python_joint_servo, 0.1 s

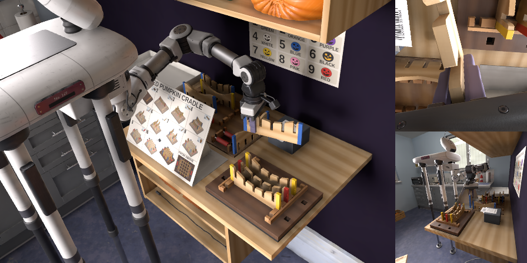R joints -7 105 88 110 75 87 -27, 542 -354 168, 0 0 -100, -97 -24 0, 9. Torso joints 675. Base. Camera -325 -1027 1034, 52 59 -62, 68 -72 -11
arm.servo_j([-0.114, 1.836, 1.534, 1.912, 1.312, 1.518, -0.463])
arm.gripper.move(0.009)
torso.move(0.675)
base.move(0.000, 0.000, 0.000)

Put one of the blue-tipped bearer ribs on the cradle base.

arm.servo_j([-0.018, 1.824, 1.539, 1.865, 1.322, 1.524, -0.351])
arm.gripper.move(0.000)
